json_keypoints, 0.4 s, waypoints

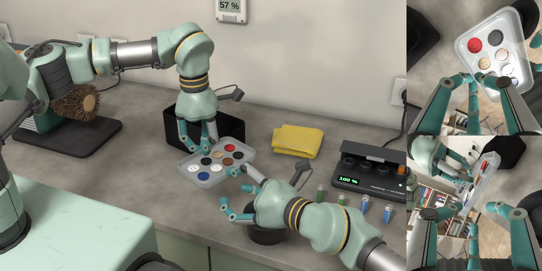R 472 -66 145, 37 90 -21, -8 -19 -98, 50, tips 0 -33 147, 29 17 146, -29 17 146. L 559 48 155, -2 -6 -100, -38 -92 7, 0, tips 0 9 146, 6 -5 145, -5 -5 146. Camera -161 -340 725, 74 39 -55, 44 -90 -6
{"right": {"points": [427.4, -174.6, 170.0, 475.1, -59.4, 179.2, 469.6, -72.9, 110.8], "thumb": [0.0, -32.9, 146.9], "index": [28.5, 16.6, 146.5], "middle": [-28.6, 16.5, 146.5]}, "left": {"points": [561.8, 55.9, 274.7, 555.4, 38.8, 155.7, 562.9, 57.3, 154.3], "thumb": [0.0, 8.9, 145.8], "index": [5.5, -5.2, 145.2], "middle": [-4.6, -5.2, 146.1]}}

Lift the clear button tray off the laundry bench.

{"right": {"points": [427.4, -174.6, 169.7, 475.2, -59.4, 178.7, 469.6, -73.0, 110.4], "thumb": [0.0, -33.1, 146.9], "index": [28.8, 16.8, 146.5], "middle": [-28.9, 16.8, 146.5]}, "left": {"points": [560.7, 56.7, 273.9, 548.5, 25.1, 156.0, 567.6, 72.5, 152.4], "thumb": [0.0, -16.7, 128.4], "index": [-23.0, 13.0, 118.7], "middle": [24.7, 14.1, 117.6]}}
